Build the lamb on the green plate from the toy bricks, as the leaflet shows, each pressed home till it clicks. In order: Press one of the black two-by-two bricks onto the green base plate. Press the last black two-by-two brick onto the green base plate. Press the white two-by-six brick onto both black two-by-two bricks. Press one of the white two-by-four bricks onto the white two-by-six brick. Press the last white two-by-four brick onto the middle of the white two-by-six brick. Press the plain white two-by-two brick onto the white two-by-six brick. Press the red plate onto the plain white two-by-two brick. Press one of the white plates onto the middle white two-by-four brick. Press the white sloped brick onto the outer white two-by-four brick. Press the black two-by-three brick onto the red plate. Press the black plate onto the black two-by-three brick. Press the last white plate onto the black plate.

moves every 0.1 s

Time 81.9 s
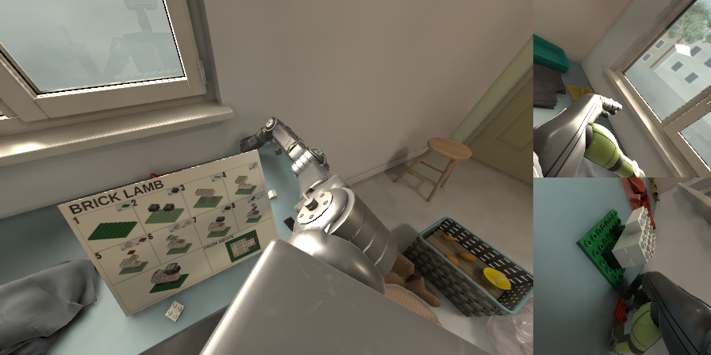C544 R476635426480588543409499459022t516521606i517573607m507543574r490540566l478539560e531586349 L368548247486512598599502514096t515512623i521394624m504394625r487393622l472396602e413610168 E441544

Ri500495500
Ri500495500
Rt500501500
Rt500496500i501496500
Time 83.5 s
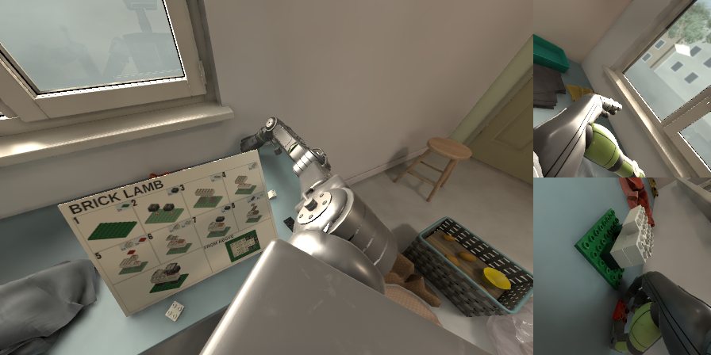C544 R477635426484590541407499464016t516523607i517565609m507544569r490540562l479539556e532587349 L368548247486512598599502514096t515512623i521394624m504394625r487393622l472396602e413610168 E441544

R508500497491513497500m500500497r500500497l500500498
R509500497491513497500
R509500497491513497500t501502498m500500497r500501497l500501498
R508500498491513498500
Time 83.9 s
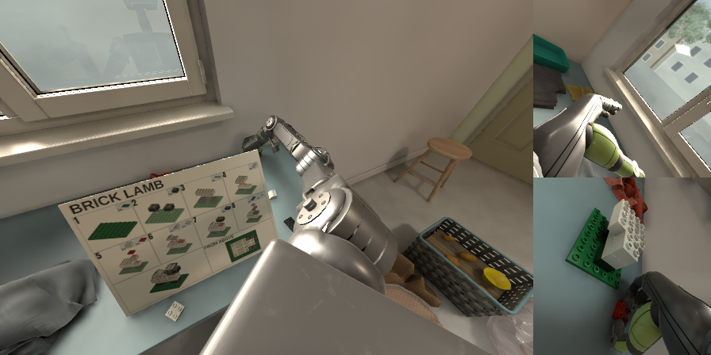C544 R481635425494595530402500483016t517523607i517565608m507544566r490540559l479540553e535586349 L368548247486512598599502514096t515512623i521394624m504394625r487393622l472396602e413610168 E441544

R509500498491514499500m500500497r500501498l500501498
R509500498490514499500
R509500498490513499500
R509500498490513500500t499502499i502491496m500501499r500501499l500501499
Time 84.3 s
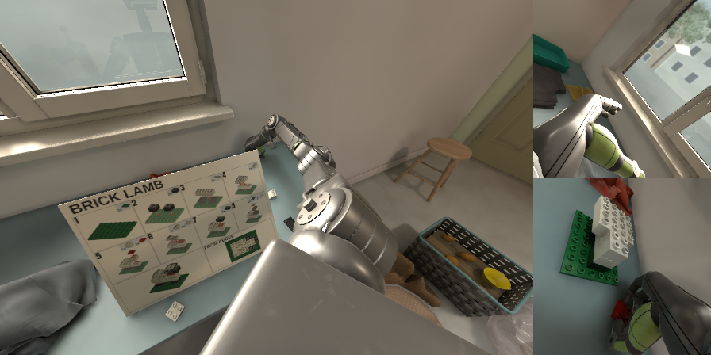C544 R484635424500599517400500502016t518523606i517565608m507544564r490541557l478541552e536585349 L368548247486512598599502514096t515512623i521394624m504394625r487393622l472396602e413610168 E441544

R509500497491513500500
R509498497491513501500
R507491495494513501500t499502499r499501499e518495498
R505482492497513500500e528493496
